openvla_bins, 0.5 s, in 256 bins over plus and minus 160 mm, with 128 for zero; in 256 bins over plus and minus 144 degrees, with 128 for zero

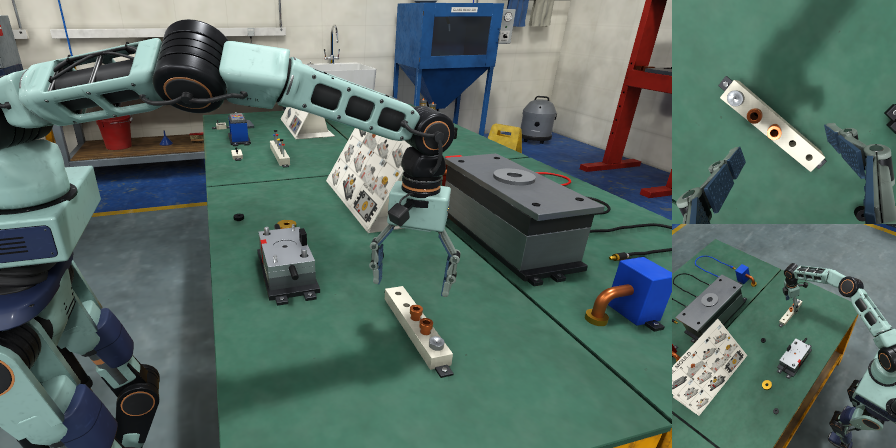R 138 106 822, -1 90 44, -95 -15 27, 112. Base. Camera 552, 0 -90 -43

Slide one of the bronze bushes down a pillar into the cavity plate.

136 139 126 128 128 128 206 128 128 128
